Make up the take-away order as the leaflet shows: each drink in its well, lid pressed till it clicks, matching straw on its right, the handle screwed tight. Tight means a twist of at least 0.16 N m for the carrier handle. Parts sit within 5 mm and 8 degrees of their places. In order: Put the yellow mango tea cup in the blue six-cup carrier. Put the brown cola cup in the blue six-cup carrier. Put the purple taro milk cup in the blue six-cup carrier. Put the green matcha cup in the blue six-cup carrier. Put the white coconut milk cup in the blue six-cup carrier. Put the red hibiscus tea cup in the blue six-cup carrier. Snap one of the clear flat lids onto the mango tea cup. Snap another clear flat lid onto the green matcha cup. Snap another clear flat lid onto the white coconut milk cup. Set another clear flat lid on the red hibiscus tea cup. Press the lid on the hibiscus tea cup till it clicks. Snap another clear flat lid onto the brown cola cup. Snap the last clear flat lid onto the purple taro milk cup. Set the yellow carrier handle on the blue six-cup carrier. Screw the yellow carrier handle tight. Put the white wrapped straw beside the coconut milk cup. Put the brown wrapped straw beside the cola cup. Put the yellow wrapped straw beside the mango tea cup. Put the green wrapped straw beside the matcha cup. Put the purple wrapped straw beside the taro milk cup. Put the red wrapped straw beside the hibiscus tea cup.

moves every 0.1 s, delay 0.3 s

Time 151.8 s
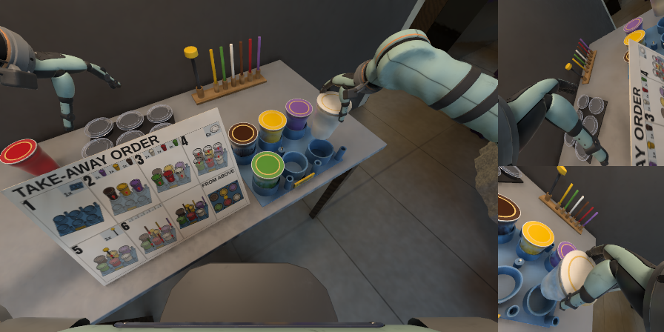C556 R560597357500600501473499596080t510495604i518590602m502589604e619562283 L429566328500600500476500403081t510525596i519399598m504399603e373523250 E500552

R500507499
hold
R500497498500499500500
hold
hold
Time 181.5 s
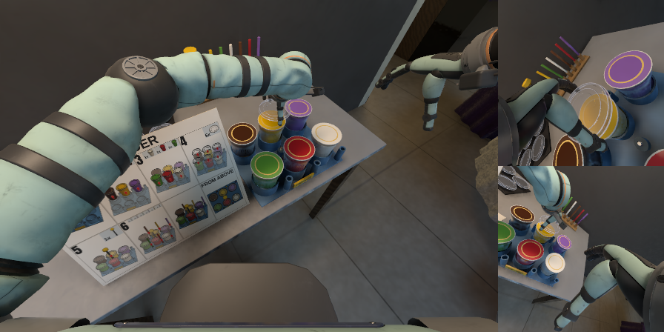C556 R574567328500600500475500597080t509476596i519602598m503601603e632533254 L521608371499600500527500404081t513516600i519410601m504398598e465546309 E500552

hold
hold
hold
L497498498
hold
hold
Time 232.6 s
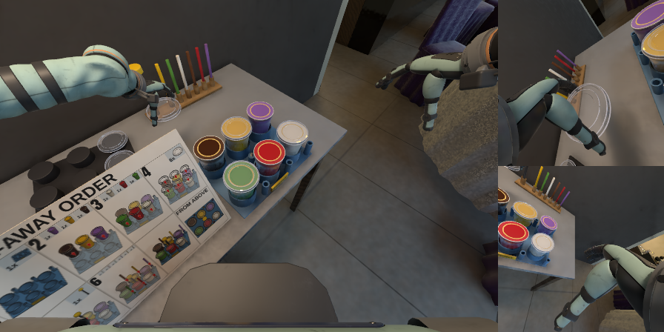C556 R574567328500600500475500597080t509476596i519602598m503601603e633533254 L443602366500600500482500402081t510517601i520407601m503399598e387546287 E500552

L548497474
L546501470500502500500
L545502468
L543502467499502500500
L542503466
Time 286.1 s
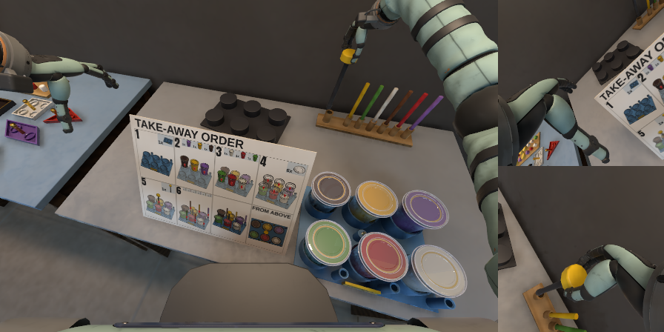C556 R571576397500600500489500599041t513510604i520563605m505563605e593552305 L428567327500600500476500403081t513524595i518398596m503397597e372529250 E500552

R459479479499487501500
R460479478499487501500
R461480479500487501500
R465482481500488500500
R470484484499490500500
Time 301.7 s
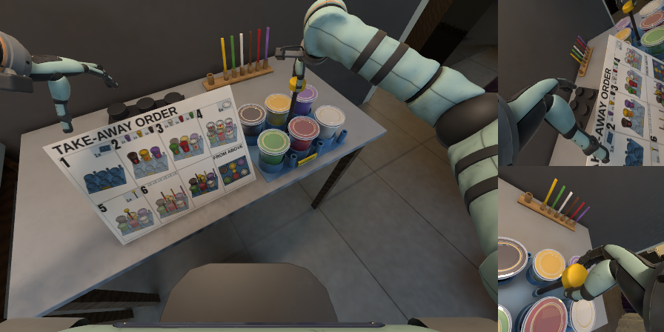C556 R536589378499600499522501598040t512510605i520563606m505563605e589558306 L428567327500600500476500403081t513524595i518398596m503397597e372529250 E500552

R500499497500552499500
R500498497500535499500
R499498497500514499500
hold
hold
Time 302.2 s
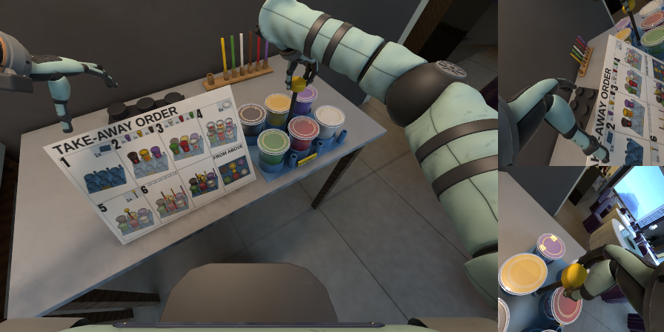C556 R537589378499600500592501538040t513510605i521563606m505563605e566550312 L428567327500600500476500403081t513524595i518398596m503397597e372529250 E500552

R501498498
hold
hold
hold
Rt501512498
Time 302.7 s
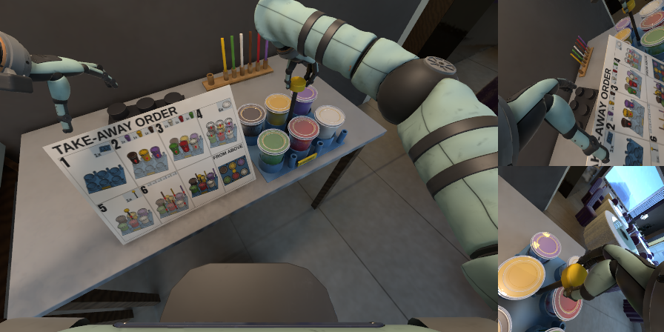C556 R537589378500600500594500533040t513510605i520563606m505563606e562549312 L428567327500600500476500403081t513524595i518398596m503397597e372529250 E500552

R499498498500499500500t501506499i499496499m500496499
R499499498500497500500t500501500i500501500m500501500
R499499498500495501500t500499500
R499498498500492501500t500498500i500501500m500501500
R500499498500479500500t500497500i500501500m500501500
R500499499500464500500t500496500i500502500m500502500
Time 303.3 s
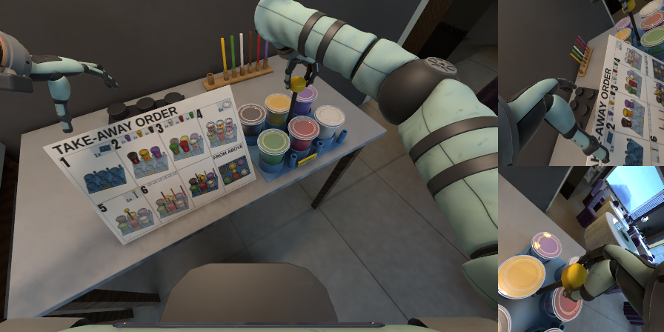C556 R537589378500600500593500536042t514509605i520564606m505564606e563549312 L428567327500600500476500403081t513524595i518398596m503397597e372529250 E500552

R500499499500454501500t500498500i500502500m500503500
R501499499500449501500t500501500
R501499499500447501500t500501500i500501500
R501498499500447501500
R501498499501447501500t499501500i500502500m500501500
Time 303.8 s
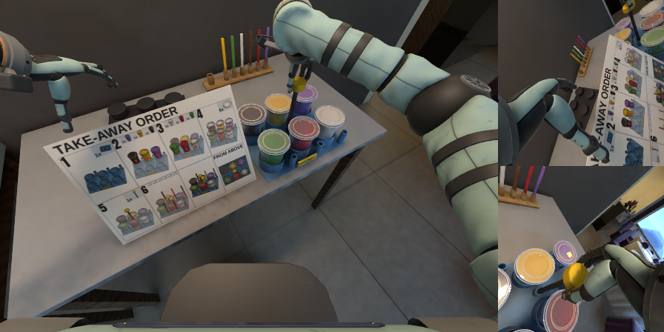C556 R536589378500600499557501582049t514506605i520568606m505568606e577554311 L429567327501600500476500403081t513524595i518398596m503397597e372529250 E500552

R501499499501447501500t499502500
R501499499500447501500
R500499499500447501500
R500499499499447501500
R500499499499447501500
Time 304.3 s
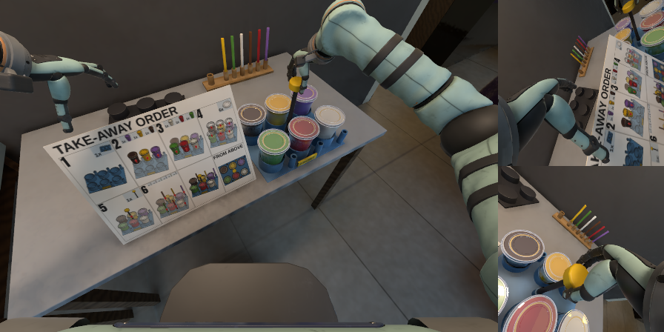C556 R536589378501600500452501588049t513508605i520570606m505570606e593562304 L428567327500600500476500403081t513524595i518398596m503397597e372529250 E500552

R500498498500448501500
R500498498501451501500
R499498498501468500500
hold
R501498497500498499500
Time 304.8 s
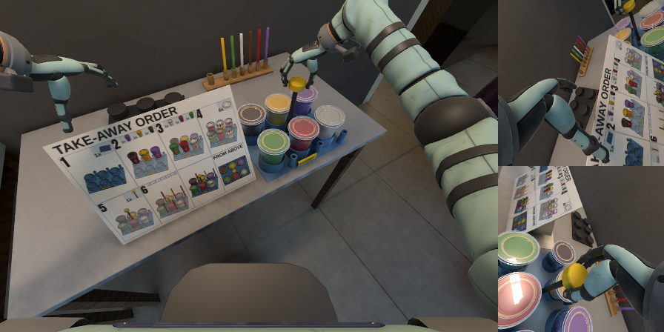C556 R536589378499600500400499509048t513508605i520570606m505570606e577558310 L428567327500600500476500403081t513524595i518398596m503397597e372529250 E500552

Rt499502500
Rt499503500
Rt499501500i500498500m500497500
Rt499500500i500496500m500494500
Rt500499500i500496500
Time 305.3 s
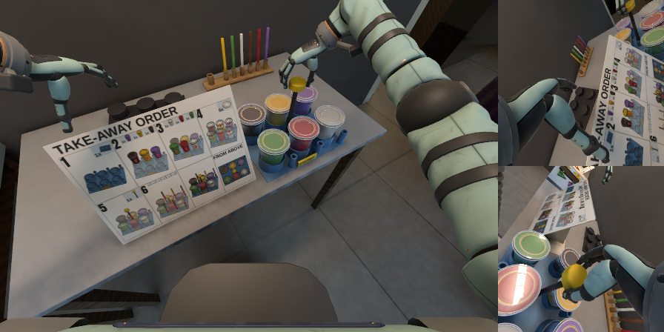C556 R535589378499600500400499499049t513508605i520570606m505570606e573556311 L428567327500600500476500403081t513524595i518398596m503397597e372529250 E500552

Ri500495500m501494500
Ri500494500m501494500
Ri500494500m500494500
R501499498500503500500i500494500m500499499
R502499499500520500500t500503500i499498500m500497499
R503499499500539500500t500509500i499497499m500495498
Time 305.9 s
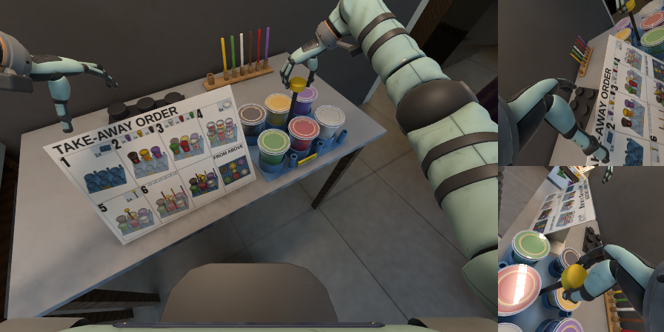C556 R535589378500600500400500499043t513507605i520563606m506563606e573556311 L428567327500600500476500403081t513524595i518398596m503397597e372529250 E500552

R503499498500549500500t501514499i499495498m500493498
R503499498500552500500t501515498i499493498m499492497
R502499499500553501500m499491497
R501499498501553501500t502512499i499492498m500490497
R501499498501553500500e499493502
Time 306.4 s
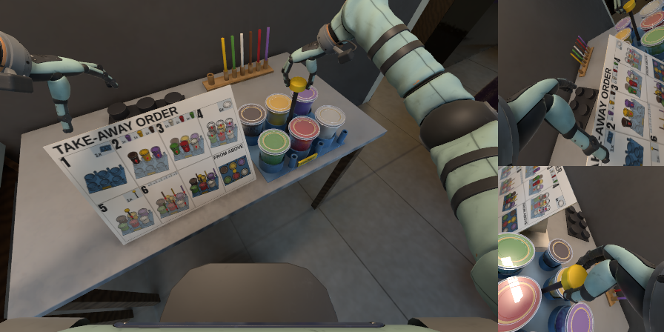C556 R535589378501600499411501546041t512508605i520562606m506562606e588562306 L429567327500600500476500403081t513524595i518398596m503397597e372529250 E500552

R502499498500554500500t503512499
R502499497500554500500
R501499497500553500500
R501499497500553499500
R500499496500554499500
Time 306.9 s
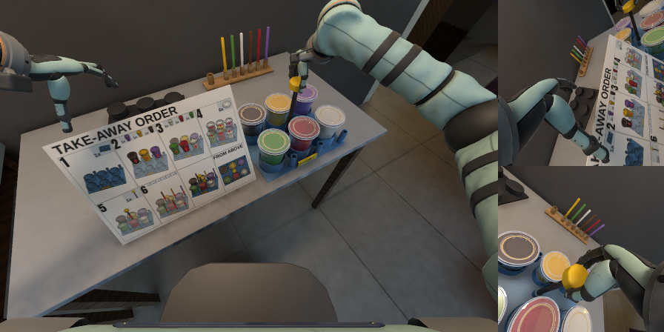C556 R536589378500600499492501600040t512510604i521562605m506563605e592558305 L428567327500600500476500403081t513524595i518398596m503397597e372529250 E500552

R500499497500554499500
R499498497500552499500
R499498496500535499500
R499498497500514499500
hold
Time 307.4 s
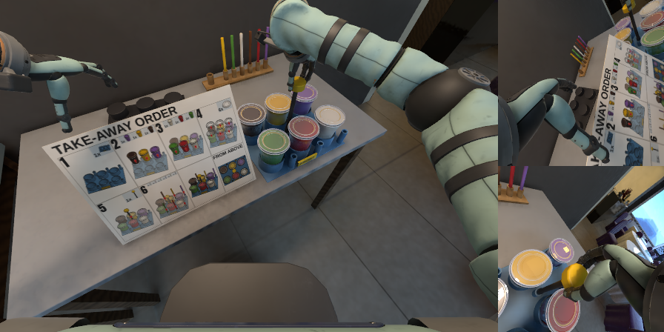C556 R537589378499600499580501560040t513509604i521562605m506563605e572551311 L428567327500600500476500403081t513524595i518398596m503397597e372529250 E500552

hold
R501498498
hold
hold
hold
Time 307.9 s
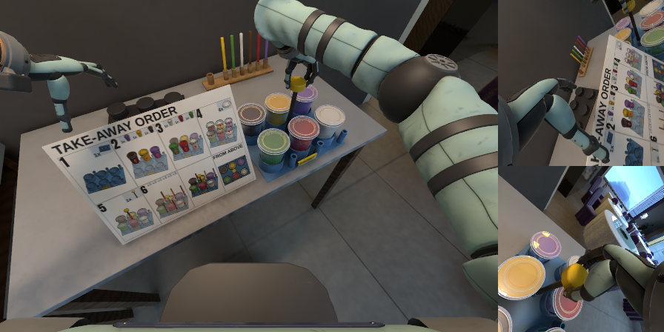C556 R537589378500600500595500532040t513510604i521562605m506563605e562548312 L428567327500600500476500403081t513524595i518398596m503397597e371529250 E500552

Rt501511499i498492499m499491498
R499498497500498500500t500505500i499496500m500496499
R498498497500496500500t500499500i501500500m501500500
R498498497500496500500i500501500m500501500
R499498498500492500500t500498500i500501500m500501500
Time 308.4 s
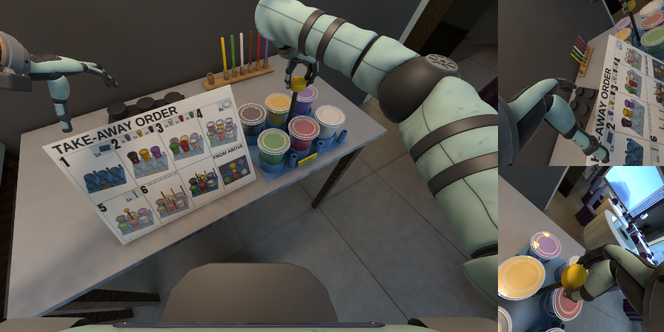C556 R537589378500600500594500533041t514509604i520563605m505563606e563548312 L428567327500600500476500403081t513524595i518398596m503397597e372529250 E500552

R499499499500478501500t500497500i500501500m500501500
R500499499500464501500t500496500i500502500m500502500
R500499499500454501500t500499500i500501499
R500499499500449501500t500501500m500500499
R501499499501447500500
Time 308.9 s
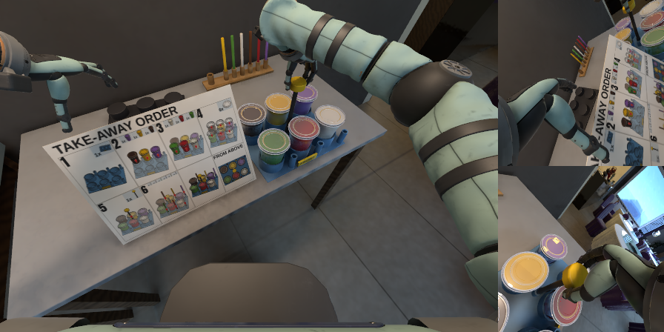C556 R536589378500600499578501562048t514506604i521566605m506567606e573551312 L429567327501600500476500403081t513524595i518398596m503397597e372529250 E500552

R501498499501447501500m501499499
R500498498500447501500
R500499498500447501500
R501499499500447501500
R501499499500447501500
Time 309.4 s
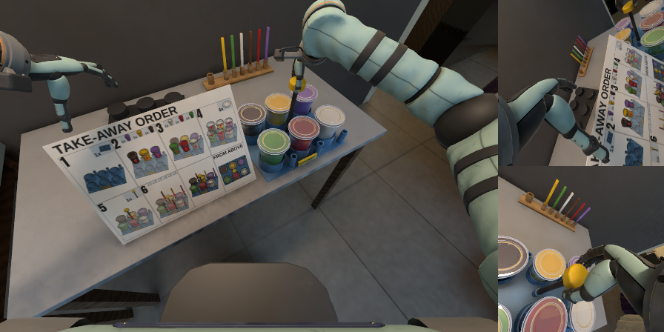C556 R535589378500600499490501600047t514507604i521567605m506567605e592559305 L428567327500600500476500403081t513524595i518398596m503397597e372529250 E500552

R501499499500447501500
R500499499500447501500i500502501m499502501
R500499498500448501500t499501500m499503501
R499498498500451500500
R499498498500469500500t499502500i499501500m500501500
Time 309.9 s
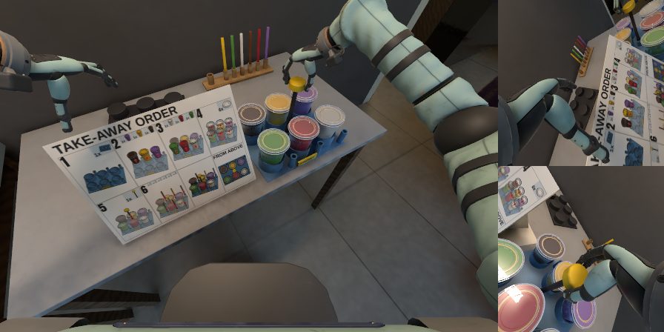C556 R536589378500600500411500545047t514507604i521567605m506567605e588562306 L428567327500600500476500403081t513524595i518398596m503397597e372529250 E500552

R499498497500489499500
R501498497501498499500
hold
Rt500503500
Rt500501500i500498500m500497500
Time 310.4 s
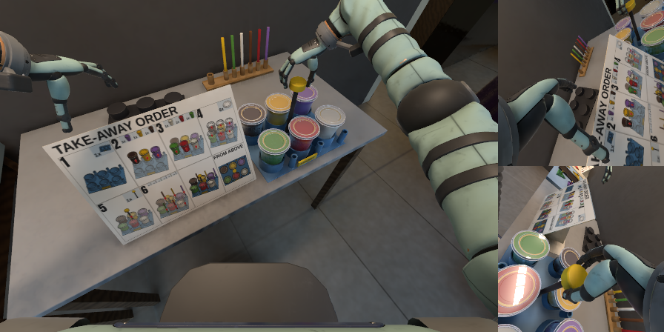C556 R535589378499600500400499499050t513507604i520569605m506570606e574556311 L429567327500600500476500403081t513524595i518398596m503397597e372529250 E500552

Ri500495500m500494500
hold
Ri500495500m500494499
Ri500495500m500494499
Ri500495500m500497500
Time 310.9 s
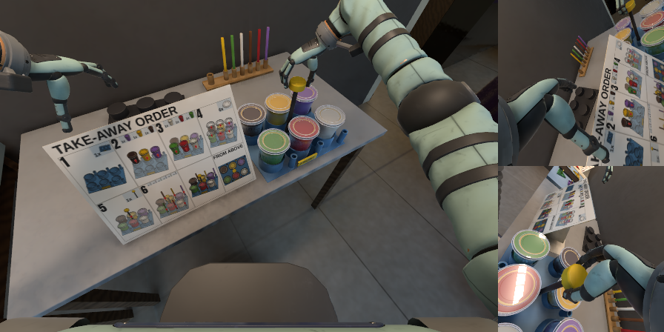C556 R535589378500600500400500499046t513507604i520567605m506566606e574556311 L428567327500600500476500403081t513524595i518398596m503397597e372529250 E500552

R501499498500502500500i500499500m500499500
R502499499500519500500t500507500i500499500m500498499
R502499499500539500500t501513499i499497499m500495498
R503499498500549500500t501516499i499494499m499493498
R502499498500552501500
R501499499500553501500t502514499i499491499m499491498
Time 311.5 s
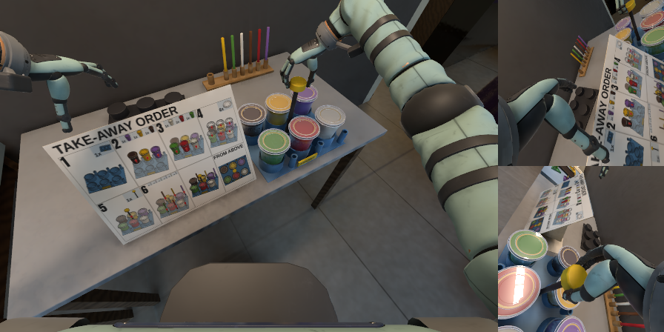C556 R536589378500600500402501519042t512508604i520563606m506563605e584560308 L429567327501600500476500403081t513524595i518398596m503397597e372529250 E500552

R501499499500553500500
R501499498500553500500
R501499498500554500500e487492507
R501499498500554500500
R501499497501553500500
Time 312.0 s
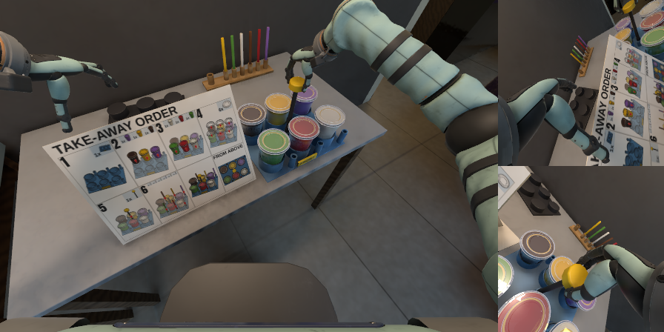C556 R536589378500600499462501592040t512510605i520563606m505563605e594558304 L428567327500600500476500403081t513524595i518398596m503397597e372529250 E500552

R501499497500553499500
R500499497500554499500
R500499497500554499500
R500499497500552499500
R500498497500535499500
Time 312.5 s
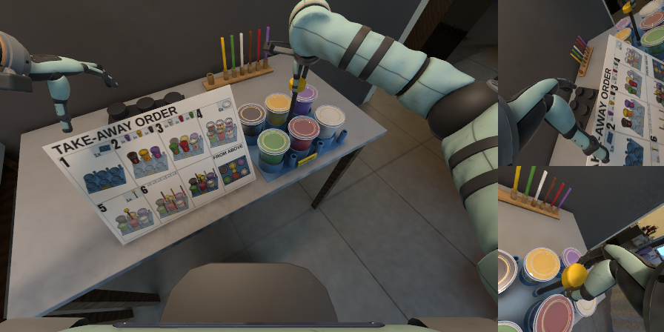C556 R536589378498600499549501587040t513510605i520563606m505563605e582554309 L428567327500600500476500403081t513524595i518398596m503397597e372529250 E500552

R499498497500514499500
hold
hold
R499499498500498500500t500511499i499492498m500492498
R499499498500496500500t500505499i500497499m500497499
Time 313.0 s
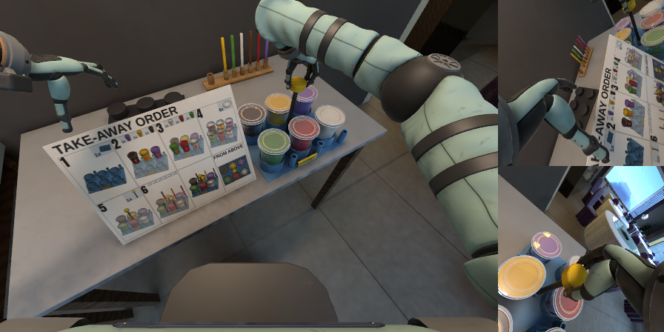C556 R537589378500600500595500532040t513510605i520563606m505563606e563548312 L429567327500600500476500403081t513524595i518398596m503397597e372529250 E500552

R499499497500495500500t500499500i500501500m500501500
R499499498500492500500i500501500m500501500
R500498499500479500500t499498500i500501500m500501500
R500499499499463501500t499497500i500501500m500502500
R500499499499453501500t500496500i500503500m500503500
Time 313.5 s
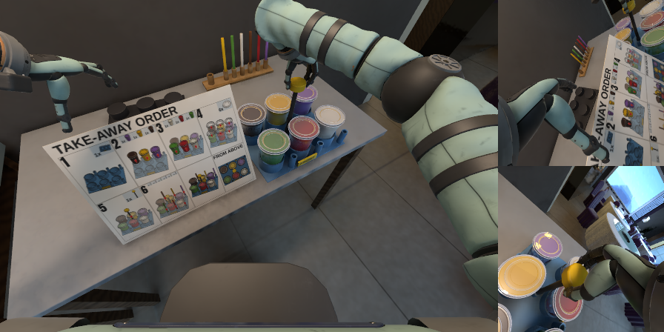C556 R536589378500600500593500538043t514510605i520565606m505565606e565548312 L428567327500600500476500403081t513524595i518398596m503397597e372529250 E500552

R500499499500449501500t500498500
R501498499501447501500t500501500m500502500
R501498499501447501500t500501500m500501500
R500498499500447501500t500502500i500502500m500501500
R500499498500447501500m501501500
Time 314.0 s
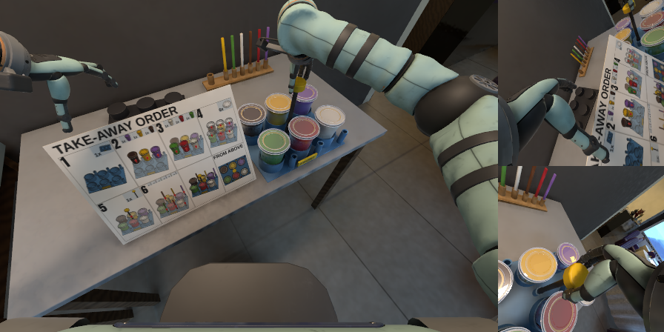C556 R536589378500600499539501592050t513506605i520569606m504568606e586556308 L429567327501600500476500403081t513524595i518398596m503397597e372529250 E500552

R501499499500447501500i500501500
R501499499500447501500
R500499499500448501500t499501500
R500499499500448501500i500499500
R500499498500448501500
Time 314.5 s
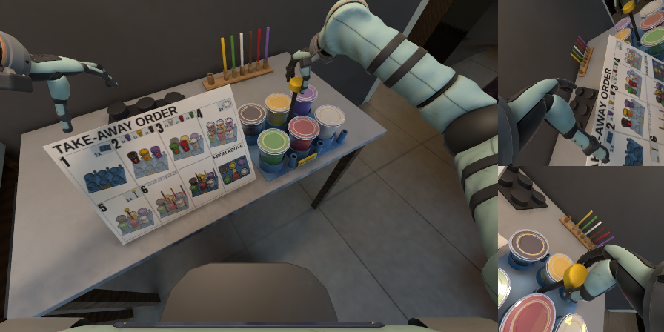C556 R535589378501600500443501582049t513508605i520570606m505570606e593562304 L428567327500600500476500403081t513524595i518398596m503397597e372529250 E500552

R500498498500451501500
R499498498500468500500
hold
Rt500501500
hold
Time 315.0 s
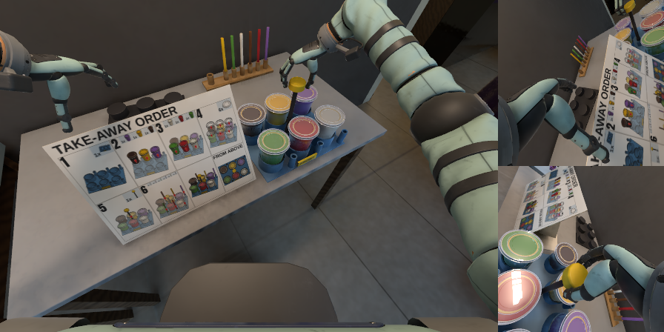C556 R536589378499600499400499510048t513508605i520570606m505570606e578558310 L428567327500600500476500403081t513524595i518398596m503397597e372529250 E500552

Rt500503500
hold
Rt500500499i500496500m500494500
Rt500499500
Ri500495500
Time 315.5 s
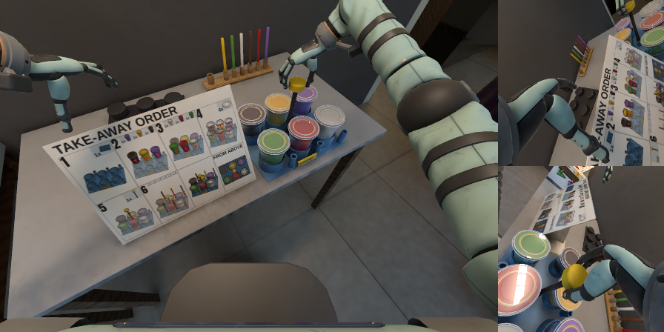C556 R535589378500600499400500499049t513508605i520569606m505570606e573556311 L428567327500600500476500403081t513524595i518398596m503397597e372529250 E500552

Ri500495499m500494499
Ri500494500m500494500
Ri500495500
R502498498500509500500i500501500m500499500
R502499499500529500500t500507500i500499500m500498499
R503499499501545500500t501513499i499497499m500496498
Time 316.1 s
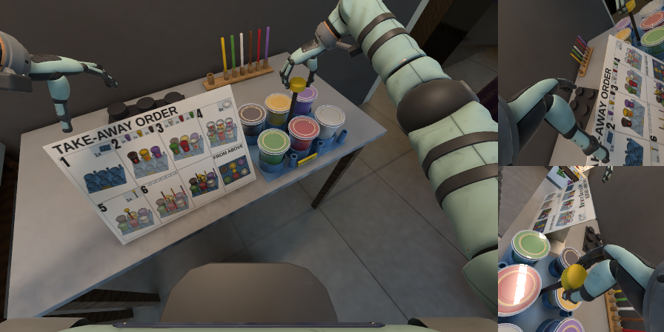C556 R535589378500600499400500499043t513506605i520562605m505562606e574555311 L428567327500600500476500403081t513524595i518398596m503397597e372529250 E500552

R503499498501552500500t502516499i499493499m500493498
R502499498500553501500t502514499
R501499498500553501500t502512499m499491497
R501499498500553501500i499492498
R501499498501553500500
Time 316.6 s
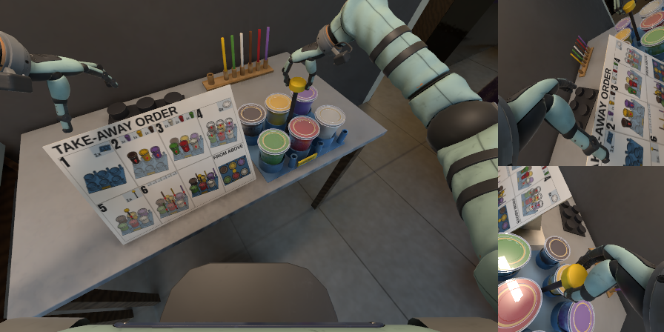C556 R535589378501600499423501563041t512510605i520563606m506563606e592561304 L428567327500600500476500403081t513524595i518398596m503397597e371529250 E500552

R501499497501553500500
R501499497500554500500
R501499497500554500500
R500499497500553499500
R500499497500553499500
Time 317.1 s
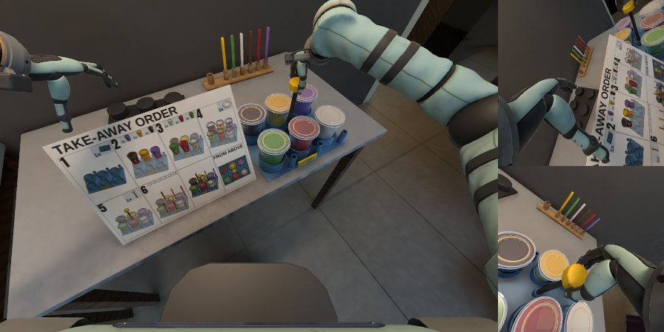C556 R536589378499600499511501599040t512510605i520563605m505563605e588554307 L428567327500600500476500403081t513524595i518398596m503397597e372529250 E500552

R500499497500554499500
R499498497500545499500
R499498497500524499500
R499498497500508499500
hold
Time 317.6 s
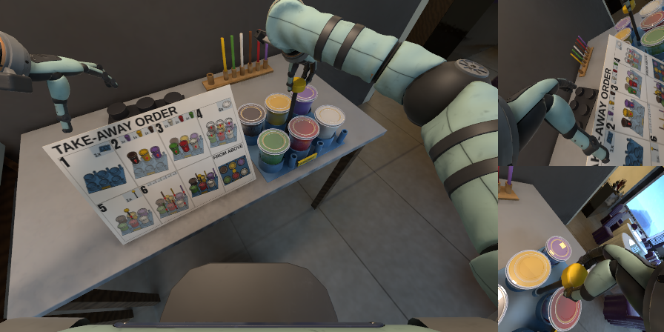C556 R537590378499600500589501545040t513510605i520563605m505563605e565547312 L428567327500600500476500403081t513524595i518398596m503397597e372529250 E500552

hold
R501498498
hold
hold
hold
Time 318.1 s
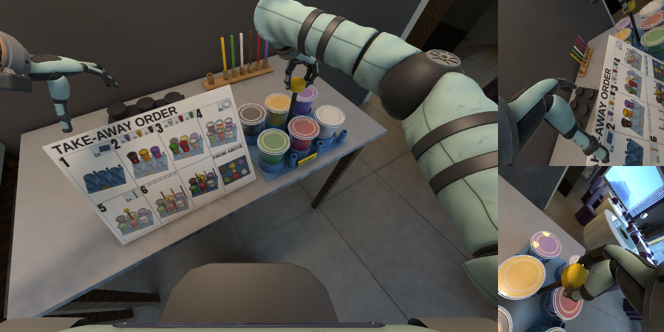C556 R537589378500600500595500532040t513510605i520563605m505563605e562547312 L428567327500600500476500403081t513524595i518398596m503397597e372529250 E500552

R501498498
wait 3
R500498498500498500500t500509499i499494499m501494498
R499499498500496500500t500504500i500498500m500498500
R499499497501496500500t500499500i500501500m500501500
R499498498501493500500i500501500
R500499499500478500500t500498500i500501500m500501500
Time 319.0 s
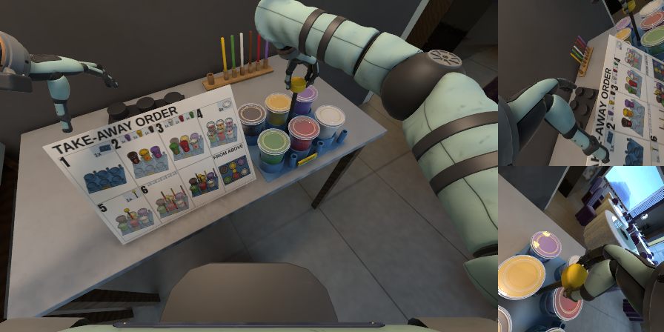C556 R537589378500600499594500533040t513509605i520563605m505562605e563547312 L428567327500600500476500403081t513524595i518398596m503397597e372529250 E500552

R500499499500463500500t500497500i500501500m500501500
R500499499500454501500i500502500m500502500
R501499499500449501500t500499500
R501499499500447501500m500500499
R501498499500447500500t500501500
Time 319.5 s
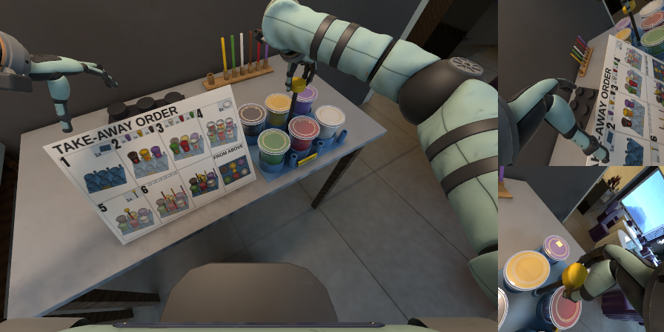C556 R536589378500600500578500563046t513508605i520566605m505566606e573549312 L429567327501600500476500403081t513524595i518398596m503397597e372529250 E500552

R500499498500447500500
R500499499500447501500
R501499499500447501500
R501499499500447501500i500501500m500501500
R500499499499447501500m500502500
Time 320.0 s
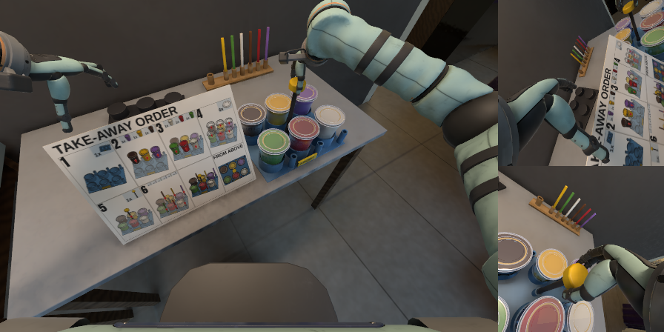C556 R536590378501600499490501600048t513507605i520568605m504567605e592558305 L428567327500600500476500403081t513524595i518398596m503397597e372529250 E500552

R500499498499447501500t499501500m501502500
R500498498500448501500i500501500
R500498499500452501500t499502500i500501500
R499499498500469500500
R499499496501488499500t500501500
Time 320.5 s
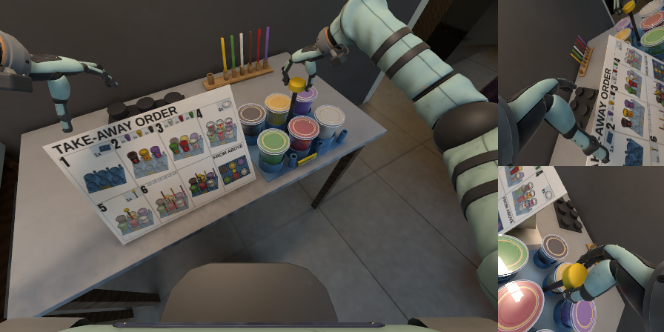C556 R536590378500600499407500536048t513507605i520568605m505569605e584560308 L428567327500600500476500403081t513524595i518398596m503397597e372529250 E500552

hold
Rt500502500
hold
Rt501502500
Rt500501500i500495500m500496500
